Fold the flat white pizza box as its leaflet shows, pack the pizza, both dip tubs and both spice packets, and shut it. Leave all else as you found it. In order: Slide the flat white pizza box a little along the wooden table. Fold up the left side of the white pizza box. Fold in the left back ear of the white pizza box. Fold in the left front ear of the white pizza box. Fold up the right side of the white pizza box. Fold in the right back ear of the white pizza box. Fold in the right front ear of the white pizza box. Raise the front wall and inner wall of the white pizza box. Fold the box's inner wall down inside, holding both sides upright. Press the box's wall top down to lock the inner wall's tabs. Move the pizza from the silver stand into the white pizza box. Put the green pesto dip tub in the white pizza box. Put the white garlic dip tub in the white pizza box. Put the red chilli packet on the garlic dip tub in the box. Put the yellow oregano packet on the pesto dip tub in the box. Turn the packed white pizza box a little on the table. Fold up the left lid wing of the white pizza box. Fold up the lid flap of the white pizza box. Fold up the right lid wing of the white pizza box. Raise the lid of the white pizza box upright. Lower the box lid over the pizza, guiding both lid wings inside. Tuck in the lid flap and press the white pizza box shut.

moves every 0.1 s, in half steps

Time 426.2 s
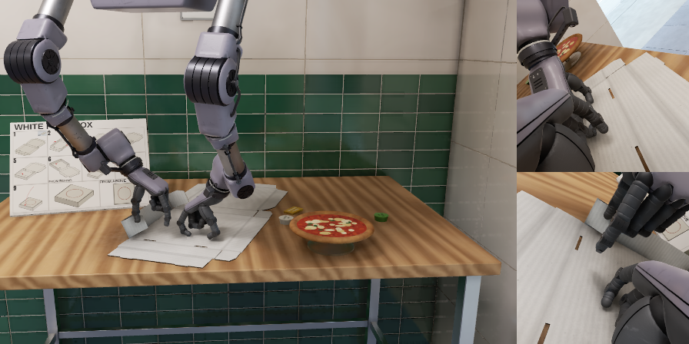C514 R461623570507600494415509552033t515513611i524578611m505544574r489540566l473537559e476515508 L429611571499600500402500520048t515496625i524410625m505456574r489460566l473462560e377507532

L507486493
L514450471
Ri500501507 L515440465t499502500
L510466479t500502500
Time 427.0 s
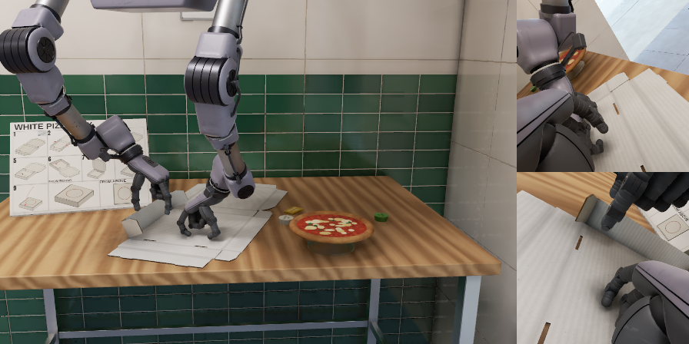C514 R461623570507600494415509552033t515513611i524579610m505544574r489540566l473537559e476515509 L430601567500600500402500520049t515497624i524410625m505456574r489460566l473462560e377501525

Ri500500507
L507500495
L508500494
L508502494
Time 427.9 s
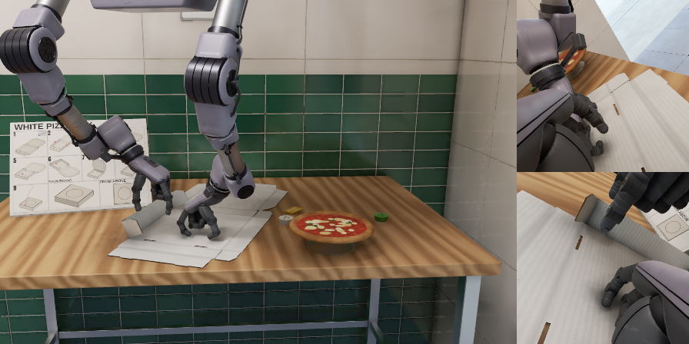C514 R461623569507600494415509552033t515513611i524579611m505544574r489540566l473537559e476515508 L431602568500600500402500519047t515496623i524412625m505456574r489460566l473462560e378501525

R518510487 L522512556500490507500i500505493
R517498493 L530516581501486512500t500495493i500504493
R519488499i500497504 L534520594502482513500t500495493i500504493
R523480506497496495500i499495500 L531522590502482513500t500493499i500507499r500500499l500500499
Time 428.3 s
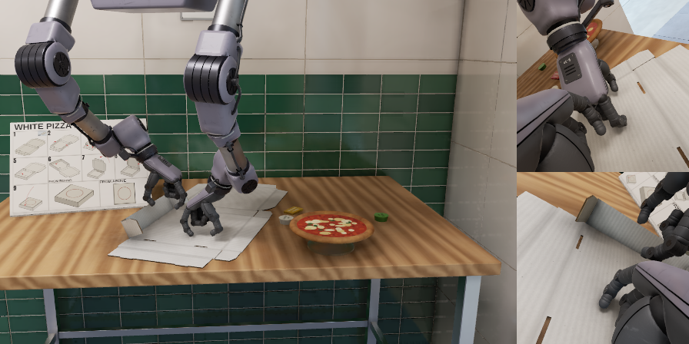C514 R463620569510599493415512551034t515513611i524580618m505544574r489540566l473537559e476514506 L437605584492600500401492509035t516488614i524419614m505456574r489460566l473462560e383510534

R535478515493488507500i500499497 L522524573501488512500t500500499i500500499r500501500l500500499
R566486525490478521500i500501495 L513526542502494506500t500500498i500500499r500500501l500500501
R595494531487470531500 L507530517501496502500r500500501l500500501
R608500532485466535500 L504532502
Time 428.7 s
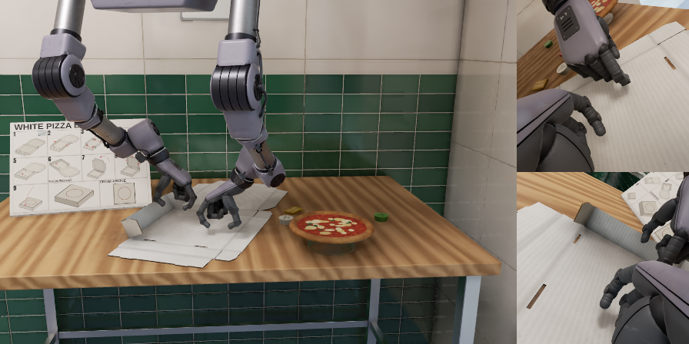C514 R476617573498599487407503537033t515513611i524579613m505544574r489540566l473537559e491520513 L440611594486599500401486503033t516486611i524421613m505456574r489460567l473463560e386516543

R598506532486468532500i500501499 L498536501
R576514528488476525500 L498544501
R546522517493484517500 L498552497
R517526507 L497554492
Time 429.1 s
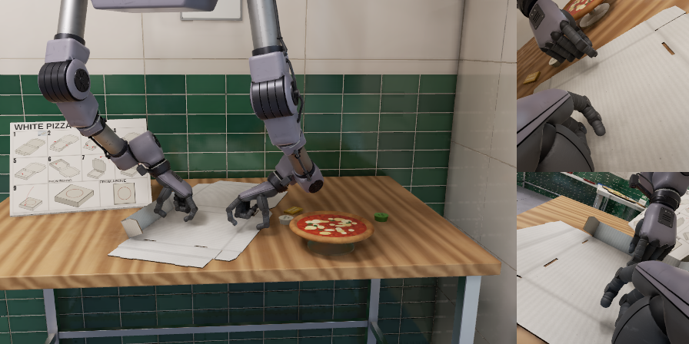C514 R492620579482596478403486520034t515513611i524579612m505544574r489540566l473537559e509525532 L440620594486599500401486502033t516486611i524421613m505456574r489460567l473463560e387519548

R503524500 L495548489
R497518500 L494540487
R488510501 L485538486i500495505
R477506502 Li501492508
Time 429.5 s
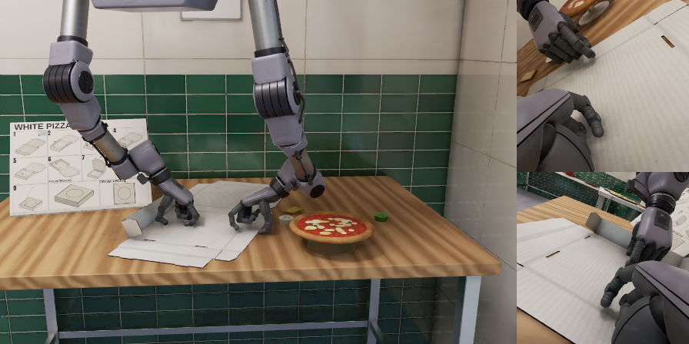C514 R492623579482596477403486519033t516513610i524579612m505544574r489540566l473537559e509526536 L441624594490599499401490501031t516487610i523426606m505456574r489460567l473463560e388520551

R472498502t499500501 Li501491509
R478486500498500501500 Li501490510
R490488497t498503500 Lt500499502i501488511
R507506493t499505498 Lt499499502i501487511
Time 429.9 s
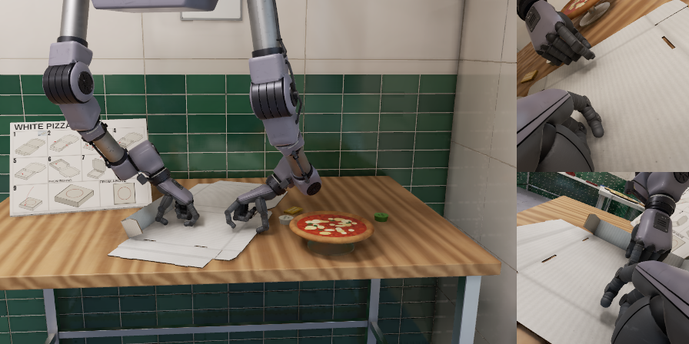C514 R491621580483596477403487519037t516509613i524579612m505544574r489540566l473537559e507526535 L441624594491600499400491501031t516487610i523426607m505456574r489460567l473463560e388520551

R510518493t499506498 L485534486
R494510499 L490536485i501486510
R480504502 L491536484
R472504502 L493536483i501484509
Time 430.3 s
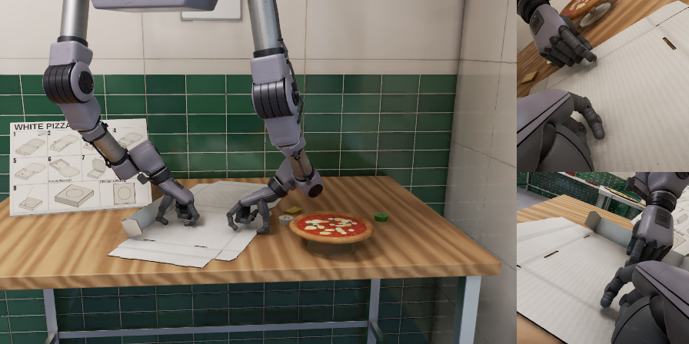C514 R492623580483596477403487519034t517513610i524579612m505544574r489540566l473537559e508526537 L442624594491600499400491501031t515489611i523429608m505456574r489460567l473463560e388520550

R470504502 L495536482i501482509
R467504501t496504500 L496536481t500496501i502480509
R468506500t495506499 L495536482i502478509
Rt494509499 Lt500495501i502475508
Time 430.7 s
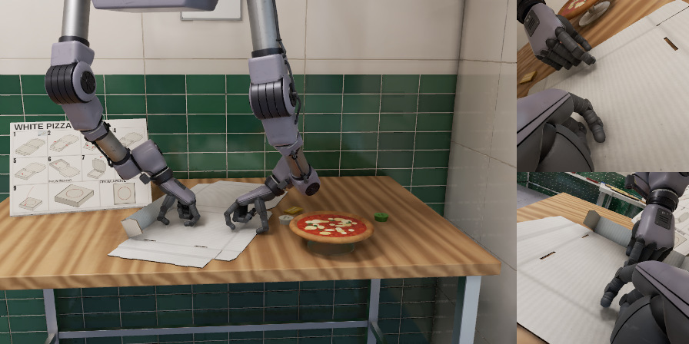C514 R490623580485596477402489519039t518508612i524579612m505544574r489540566l473537559e507526536 L443624594489599499401489501030t515489611i523433607m505456574r489460567l473463560e389520550

R495502496500500500500t494511498 L493500497500500500500t500489498i502479507
Rt493512498 Lt500488497i502477507
Rt495510497 Lt500495497
Rt497508498 Lt500501499i501487503
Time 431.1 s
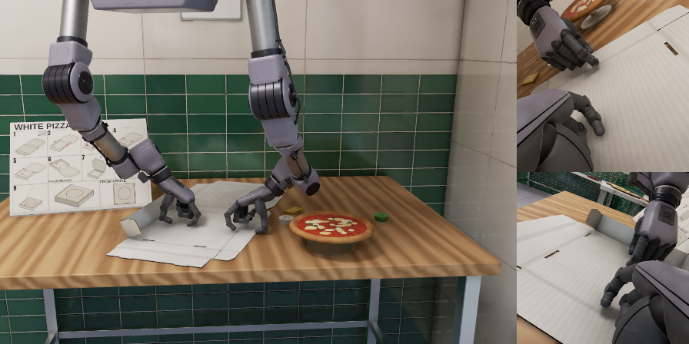C514 R491623579486596476402490519034t514513611i524579612m505544574r489540566l473537559e507526535 L442623593491600498400491501024t515479609i524422611m505456574r489460567l473463560e388520550

Li501489503
Rt498508498 Lt500506500i501486502
R493496505501500504500 L491504501502500506500t500506503i501483504
R497494502502500506500t499508498 L485496506502500510500
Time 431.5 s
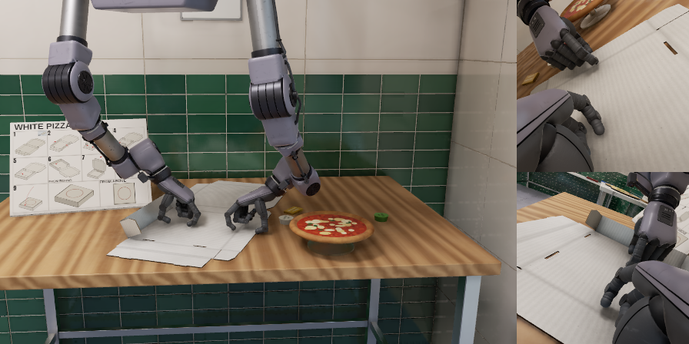C514 R491623579484596476403489520033t513513611i524579612m505544574r489540566l473537559e507526535 L441623594490599499401490501031t515484609i524419611m505456574r489460567l473463560e388520550

R501492502503500508500 L483492507502502510500
R503492500t501507498 L486494508504502509500i501491502
Rt502505499 L489498505i500497501
R499498498501498502500t503503499 Li500502501
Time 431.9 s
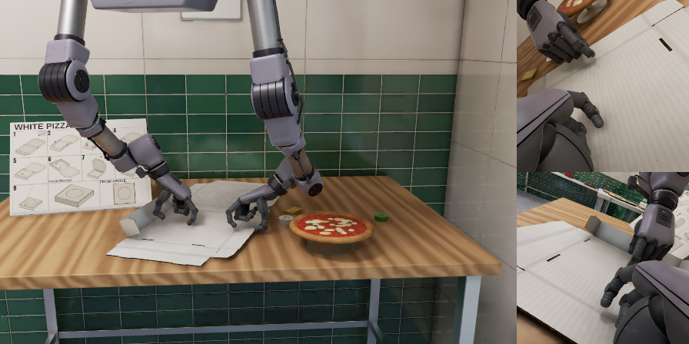C514 R491621580481596478403485519029t512518610i524579612m505544574r489540566l473537559e508526535 L438620595485599501401485502039t515486612i525407614m505456574r489460567l473463560e387519548

Rt503501500 Li499505500
R501500502500500500500t503500500 Li499507500
Rt501496501 Li499509499
Rt500495501 Li499509498
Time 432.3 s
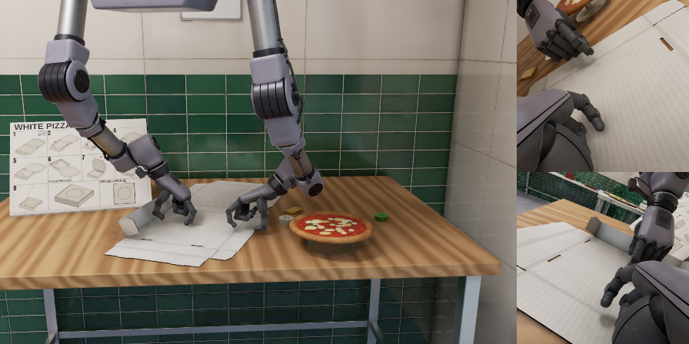C514 R491621580481596478403485519028t516519610i524579612m505544574r489540566l473537559e508526535 L438621595484599501401484502036t515486611i524413615m505456574r489460567l473463560e387519548

hold
Rt500497501 L498500501
L497500502
Rt500499500
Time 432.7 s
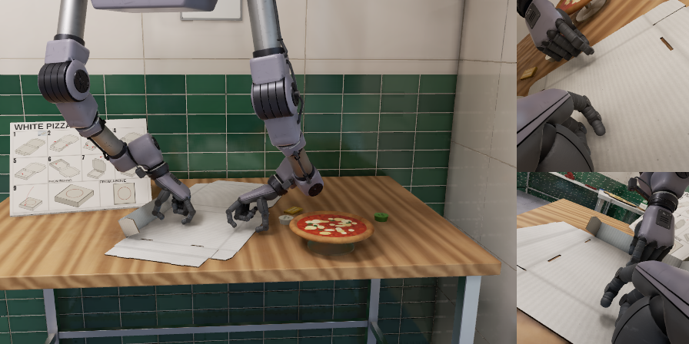C514 R491621580481596478403485519033t515514611i524579612m505544574r489540566l473537559e508526535 L438621595484599501401484502033t515486611i524421613m505456574r489460567l473463560e386519548

hold
hold
R500502500 L502506499
R502506499 L502514496499500498500
R503510498499500498500 L500522493
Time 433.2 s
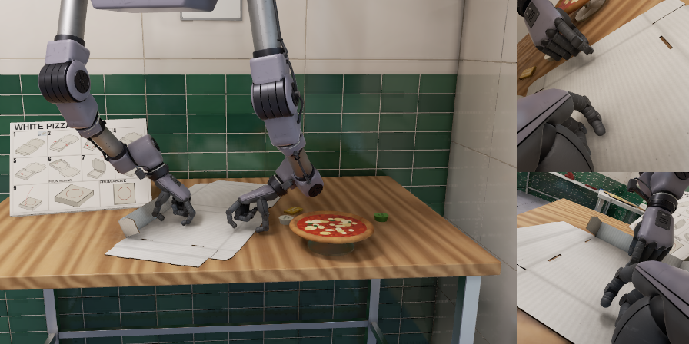C514 R491622580481596478403485519033t515513611i524579612m505544574r489540566l473537559e509526536 L438622595485599501401485502032t515486611i524421612m505456574r489460567l473463560e387519549

R505510497 L499526491499500498500i500499500
R502508496 L496530491
R500508497499500498500 L492530489498500501500i500495504
R498506497 L489526488i501492507
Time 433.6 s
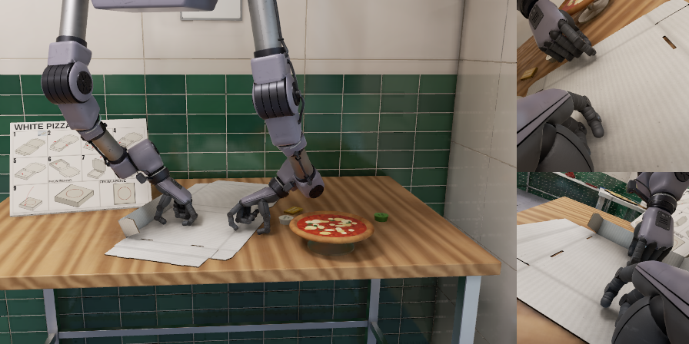C514 R492623579482596477403486519032t516514610i524579612m505544574r489540566l473537559e509526537 L440624595489599499401489501030t515487611i523427607m505456574r489460567l473463560e387520551

R493506497 L489526488t501500500i501490508
R487504499t499499502 L492526489i501489508
R478504500 L495526486i501487509
R474504501t498499502 L498526487i501485510
